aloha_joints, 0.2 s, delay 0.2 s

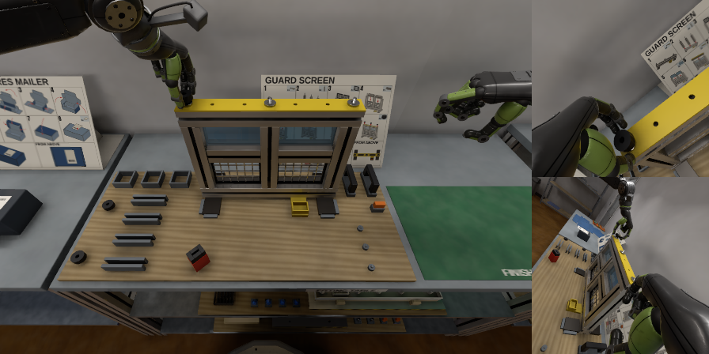R joints 78 75 -61 85 135 -77 -60, 463 -341 343, 12 32 -94, 32 88 35, 25, tips 16 19 106, 17 75 108, 6 44 74, -10 40 66, -22 39 59. L joints 120 40 -108 94 84 -66 52, 570 172 353, -1 0 -100, -100 7 1, 37, tips 15 -20 124, 24 -73 125, 6 -73 125, -10 -40 66, -21 -40 59. Torso joints 460. Base. Head 0 49. Camera 101 -1 626, 66 0 -75, 0 -100 0
[2.092, 0.697, -1.887, 1.636, 1.474, -1.152, 0.912, 0.39, 0.015, -0.020, 0.124, 0.024, -0.073, 0.125, 0.006, -0.073, 0.125, -0.010, -0.040, 0.066, -0.021, -0.040, 0.059, 1.367, 1.317, -1.072, 1.490, 2.351, -1.337, -1.041, 0.26, 0.016, 0.019, 0.106, 0.017, 0.075, 0.108, 0.006, 0.044, 0.074, -0.010, 0.040, 0.066, -0.022, 0.039, 0.059, 0.460, 0.000, 0.000, 0.000, 0.000, 0.849]

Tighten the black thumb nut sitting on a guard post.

[2.148, 0.412, -2.013, 1.483, 1.475, -1.566, 1.770, 0.39, 0.015, -0.020, 0.124, 0.024, -0.073, 0.125, 0.006, -0.072, 0.125, -0.010, -0.040, 0.066, -0.021, -0.039, 0.060, 1.367, 1.317, -1.073, 1.490, 2.351, -1.336, -1.042, 0.26, 0.016, 0.019, 0.107, 0.017, 0.075, 0.108, 0.006, 0.044, 0.073, -0.010, 0.040, 0.065, -0.021, 0.039, 0.059, 0.460, 0.000, 0.000, 0.000, -0.001, 0.848]
